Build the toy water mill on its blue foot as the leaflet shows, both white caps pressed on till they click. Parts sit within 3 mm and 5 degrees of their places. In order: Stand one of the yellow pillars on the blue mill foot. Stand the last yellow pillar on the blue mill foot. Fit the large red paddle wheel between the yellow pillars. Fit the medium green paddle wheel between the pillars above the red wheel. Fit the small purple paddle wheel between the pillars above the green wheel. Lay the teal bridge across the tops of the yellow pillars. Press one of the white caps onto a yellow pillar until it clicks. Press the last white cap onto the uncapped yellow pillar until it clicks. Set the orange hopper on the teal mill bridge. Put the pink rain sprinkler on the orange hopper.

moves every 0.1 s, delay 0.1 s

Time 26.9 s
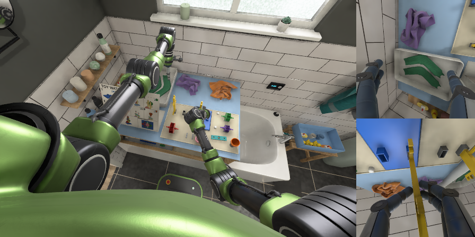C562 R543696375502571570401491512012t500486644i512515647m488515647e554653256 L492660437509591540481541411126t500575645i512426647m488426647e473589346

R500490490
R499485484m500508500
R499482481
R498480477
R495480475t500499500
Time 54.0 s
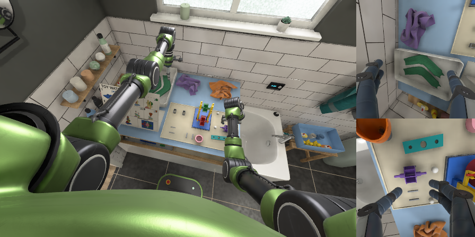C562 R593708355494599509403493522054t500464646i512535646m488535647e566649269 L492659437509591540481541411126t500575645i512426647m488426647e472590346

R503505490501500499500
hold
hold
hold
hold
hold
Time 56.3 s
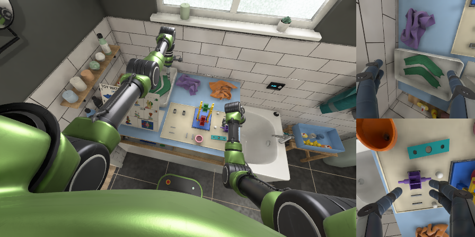C562 R594710351495599510403493521054t500464646i512535646m488535647e566651263 L492660437509591540481541411126t500575645i512426647m488426647e472590346

R500518501500499500500 L512499494501506501500t500488500i500512500m500512500
R499525501t500505500i500495500m500495500 L524500492502512501500t500489500i500511500m500511500
R499524501t500505500i500495500m500495500 L534501490503517502500t500489499i500511499m500511499
R499517500t500505500i500495500m500495500 L543501488504522502500t500489500i500511500m500511500
Rt500505500i500495500m500494500 L549502486505524502500t500489500i500511500m500511500
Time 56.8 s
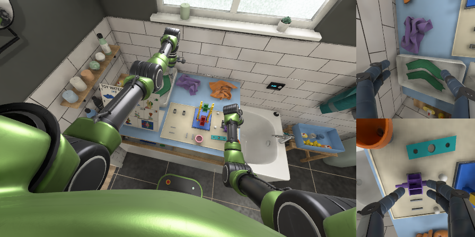C562 R594717352495599510402493521042t500470646i512529647m488529647e566651264 L500660435513591540469542415100t500559646i512442647m488442647e475591344

Rt500505500i500495500m500494500 L550501485505525502500t500488500i500512500m500512500
Rt500501500i500495500m500495500 L551502484505526502500t500489497i500512496m500512496
Rt500499500i500495500m500494500 L551500484506526502500t500489492i500512491m500512491
Rt500507498i500496499m500495499 L550501484506526502500t500488487i500510489m500510489
L549501484507526502500t500491499i500505500m500505500
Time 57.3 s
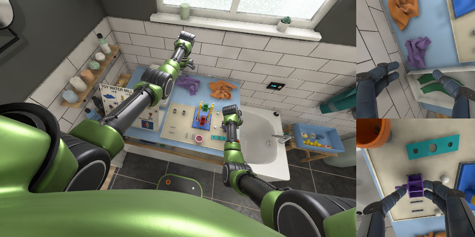C562 R594718352495599510402493520033t500472646i512523647m488523647e566651265 L518661431523589540444546431067t500543643i512459643m488459643e484596340

R499498499 L549500483507526502500t500498497i500501497m500501497
R498493499501500500500t500506499i500497500m500497499 L549501482507526502500t500496499i500503499m500503499
R495485499502500499500t500506499i500496499m500495498 L549500481507526502500t500486493i500511495m500511495
R484476496507500498500i500495499m500494498 L548499481507526502500t500499497i500500499m500500499
R471469494512500497500t500507498i500493498m500493498 L547499480507526501500t500494497i500505498m500505498
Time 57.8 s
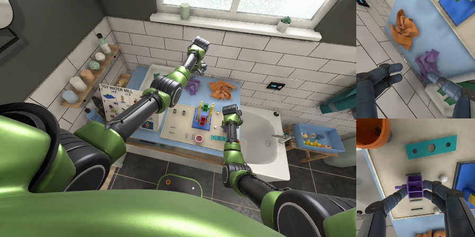C562 R593716352496599511402494520026t500478645i512521646m488521646e566651264 L540662425535586537421549462042t500528634i512470636m488470636e493600334

R458464491518500497500t500508498m500493498 L546500479507525501500t500507498i500496497m500496497
R449461490522500496500t500509497i500493498m500492498 L545499478508525501500t500499499i500501499m500501499
R444459489524500496500t500510497i500492498 L545499478508525501500t500506499i500496498m500496498
R442459490525500495500t500511497m500491498 L545499478508525501500
R442459491525500495500i500491497m500490497 L542499480508524501500
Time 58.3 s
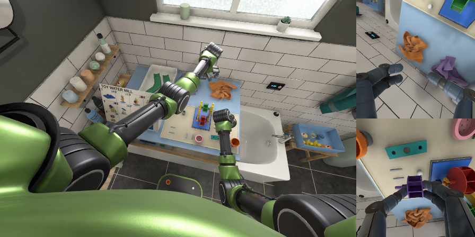C562 R576702350501593536402494519025t500478645i512521646m488520646e561655249 L559662418546583532413549496047t500532632i512468634m488468634e500603329

R443460492525500495500t500512496i500490497m500489497 L538499481507522500500
R444462495525499495500 L530499485506517500500
R448464498525499495500t500514495i500488496m500488496 L520499489504512500500
R454468506525499495500 L511499493503507500500
R463473515525500495500t500515495i500487496m500487496 L505499496
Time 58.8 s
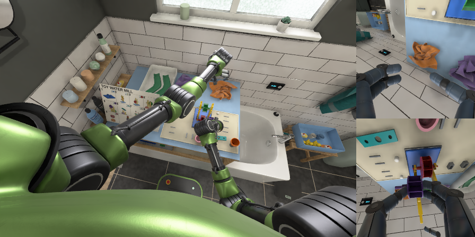C562 R555687349507576564402495517025t500478645i512521646m488520646e561656235 L572662412552581526415547522052t500535632i512466633m488466633e505603325

R477482528523500496500t500516494m500486495
R489491537520500496500t500517494i500486495m500485495
R498498536514500497500
R502501528509500498500t500518493i500485495m500484494
R502501517505500498500t500519492i500484494
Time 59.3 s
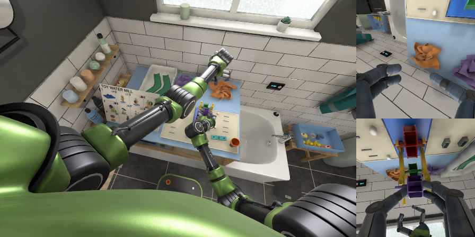C562 R548681360511556582401496516024t500479645i512520646m488520646e560656238 L573662412553581526415547524052t500535632i512466633m488466633e506603325

hold
Rt500521492i500483494m500482494 L498498497
hold
Rt500522491i500481493m500481493
hold
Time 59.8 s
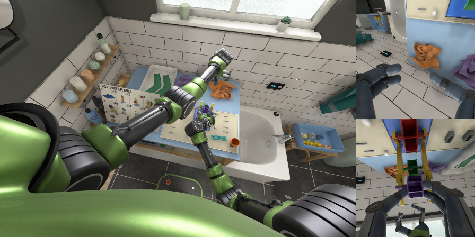C562 R549681364512553584401497516024t500479644i512520646m488520646e559656240 L573662411553581526415547524052t500535632i512466633m488466633e505604324

Rt500523490i500480492m500480492
hold
Rt500525489i500479492m500478491
hold
Rt500526488i500478491m500477491 L498498497
hold
Rt500527487i500477490m500476490 L498498497
L498498497
Rt500529486i500475490m500475489
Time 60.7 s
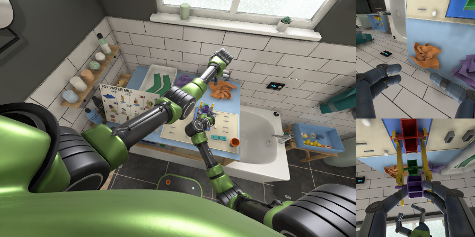C562 R549681364512553584401497516024t500479644i512520646m488520646e559656240 L573661411553581526415547524052t500535632i512466633m488466633e505605324

hold
Rt500530485i500474489m500474488
hold
R499500499500501500500
R499502500500503498500
R499504500500504497500
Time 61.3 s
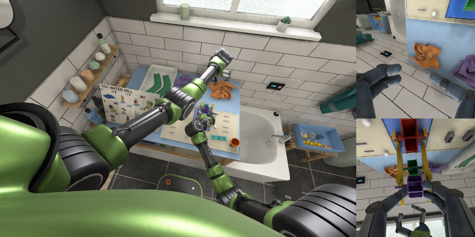C562 R549681364512553584401497516023t500479644i512520646m488520646e559656240 L573661411553581526415547524052t500535632i512466633m488466633e505605324

R499506499
R499507499500502498500
R499507499
R499507499
R499507499
